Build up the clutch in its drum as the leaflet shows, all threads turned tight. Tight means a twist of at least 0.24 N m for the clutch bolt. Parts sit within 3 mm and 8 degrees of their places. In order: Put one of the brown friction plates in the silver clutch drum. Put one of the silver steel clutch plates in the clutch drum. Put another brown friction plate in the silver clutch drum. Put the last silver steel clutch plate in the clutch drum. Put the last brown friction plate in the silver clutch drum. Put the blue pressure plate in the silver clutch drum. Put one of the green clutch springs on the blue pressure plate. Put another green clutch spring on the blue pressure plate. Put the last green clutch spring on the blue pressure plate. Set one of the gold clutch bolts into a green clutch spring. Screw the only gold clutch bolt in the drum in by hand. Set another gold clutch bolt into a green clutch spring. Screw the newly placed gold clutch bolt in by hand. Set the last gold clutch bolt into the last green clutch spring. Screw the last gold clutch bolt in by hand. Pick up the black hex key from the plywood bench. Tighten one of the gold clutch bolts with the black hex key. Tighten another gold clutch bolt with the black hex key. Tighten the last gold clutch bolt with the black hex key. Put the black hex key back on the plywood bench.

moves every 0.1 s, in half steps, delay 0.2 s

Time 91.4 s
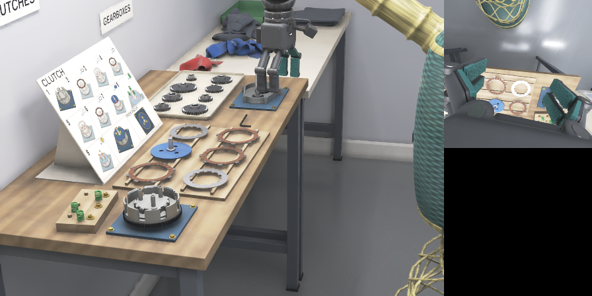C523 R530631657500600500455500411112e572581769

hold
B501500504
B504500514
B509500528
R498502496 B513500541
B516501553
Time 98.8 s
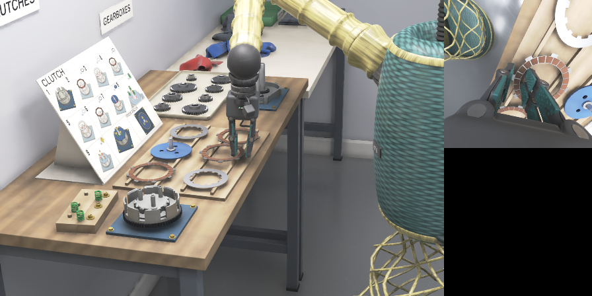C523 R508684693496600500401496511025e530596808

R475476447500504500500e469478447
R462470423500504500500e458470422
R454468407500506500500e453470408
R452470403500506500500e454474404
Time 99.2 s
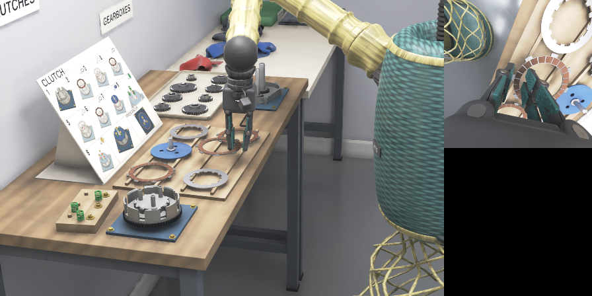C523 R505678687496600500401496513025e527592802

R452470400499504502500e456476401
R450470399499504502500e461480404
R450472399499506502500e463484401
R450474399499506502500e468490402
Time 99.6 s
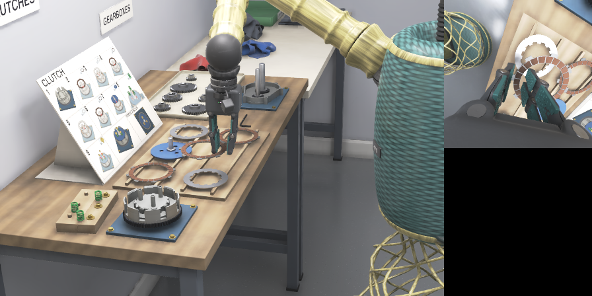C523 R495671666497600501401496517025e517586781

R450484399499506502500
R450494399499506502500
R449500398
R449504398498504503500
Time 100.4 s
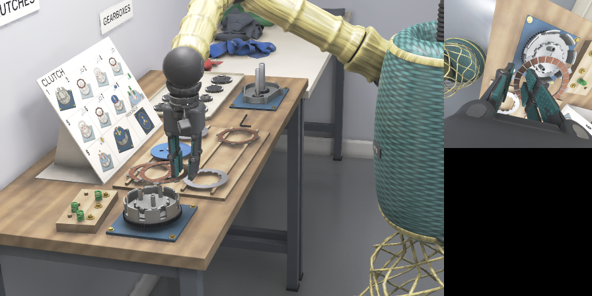C523 R474667621497600501403496525025e505587736

R494506488499502502500
hold
hold
R500500500
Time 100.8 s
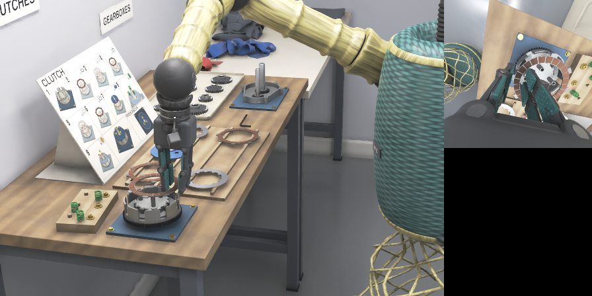C523 R471670613496600501404495526025e503589727

R498502499
R496508499
R493514500500502500500
R491524498
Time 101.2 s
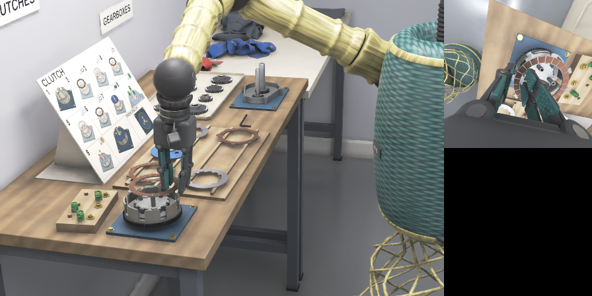C523 R470670613496600501404496526025e503589727

R491532498502504501500
R494530498
R497522498
R498512499499500502500
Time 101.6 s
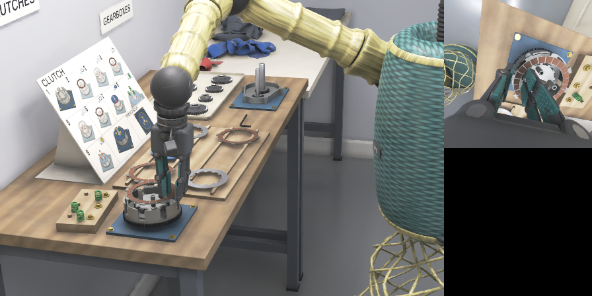C523 R469675613496600502404495528025e502592726

R500508500
hold
R500502500500500500510
R500500500500500500506
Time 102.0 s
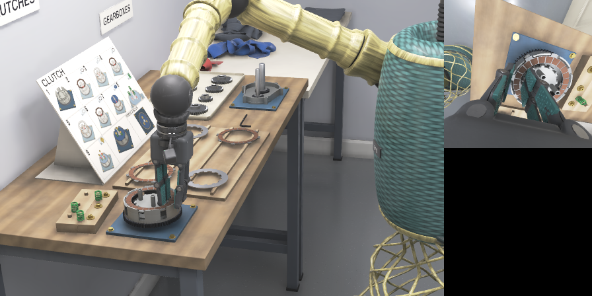C523 R468679613495600501404495528025e501593726

hold
hold
hold
hold
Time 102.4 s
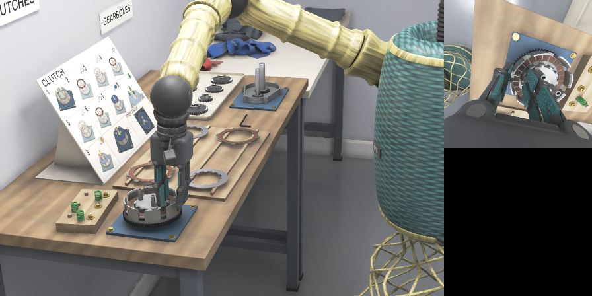C523 R468679613495600501404495528031e501593726

R500486500
R500474500
R502462501
R502458501500500500540
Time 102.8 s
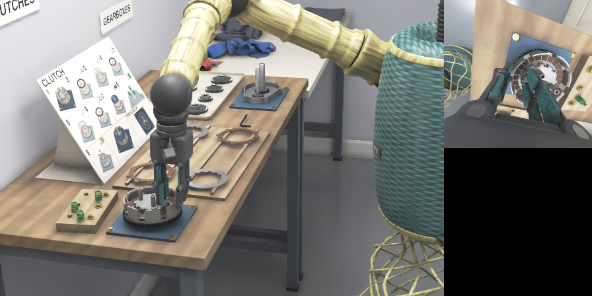C523 R468677613495600501404495528031e501593726

R504468511500500500540
R510482527501500498540
R520486557500500497540
R530486584500500497539
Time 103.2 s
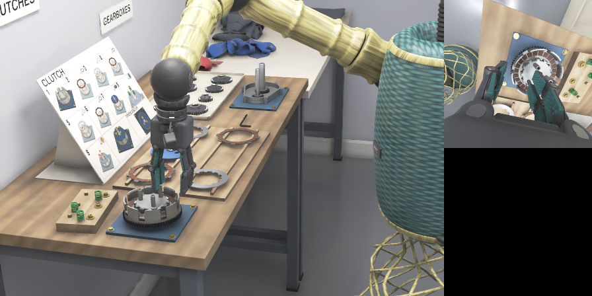C523 R469670614495600501404495528064e503589727

R538490600500500497500
R539498606500500497500
R539514606499500494500
R539526606
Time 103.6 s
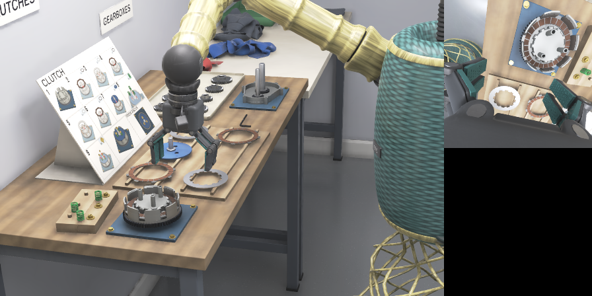C523 R475667633496600501404496528112e506586744

R534532595501502496500
R530528577
R519524551500500497500
R510518530
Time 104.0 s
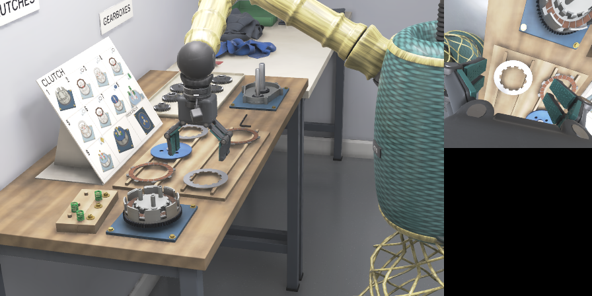C523 R483673655499600500404499529112e511587767

R505510514
hold
hold
hold
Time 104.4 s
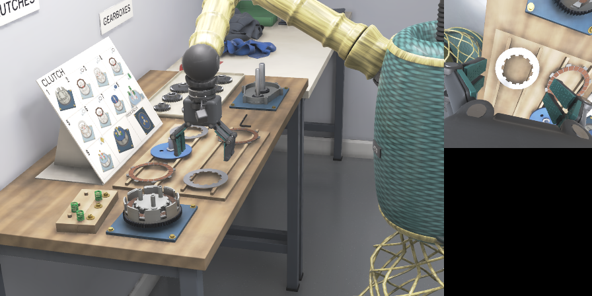C523 R485676661500600499404500529112e513589775

R500508500
R501518498
R501534498
R500546500
R502550501
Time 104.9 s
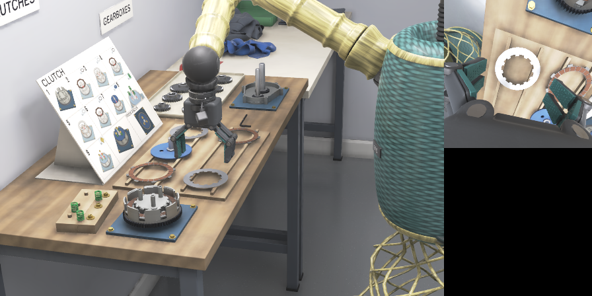C523 R485678661500600500404500529112e512590775

R502546501
R502536501
R500526500e490518497
R500514500
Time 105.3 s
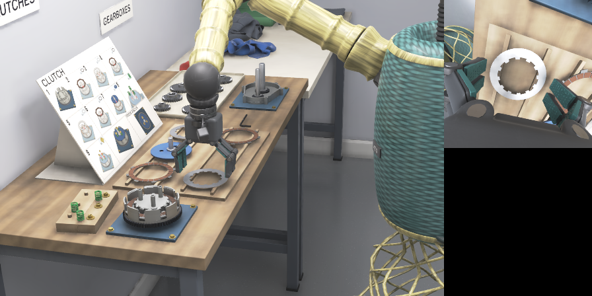C523 R485688661500600500404500529112e510593774

R500508500
hold
hold
hold
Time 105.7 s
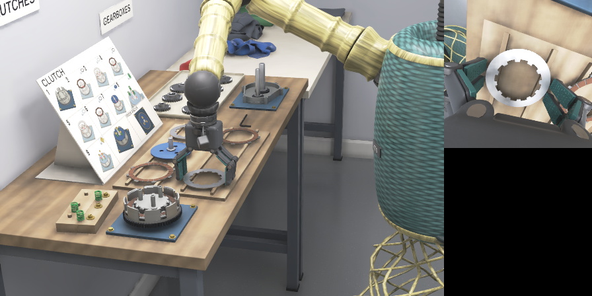C523 R485692661500600500404500529112e508596773

R500498500500500500460
R500498500501500498460
R500500500501500498460
R501500498500500500490
R501502498500500500490
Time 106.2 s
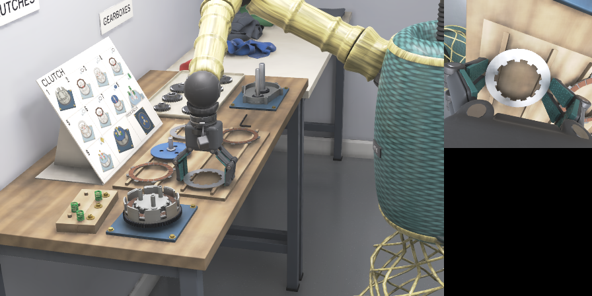C523 R485692661500600500404500529109e508596773

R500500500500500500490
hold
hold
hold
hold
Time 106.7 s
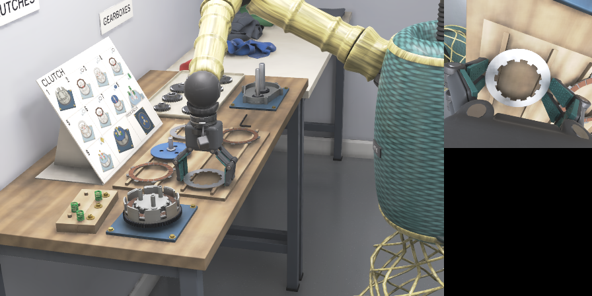C523 R485692661500600500404500529109e508596773

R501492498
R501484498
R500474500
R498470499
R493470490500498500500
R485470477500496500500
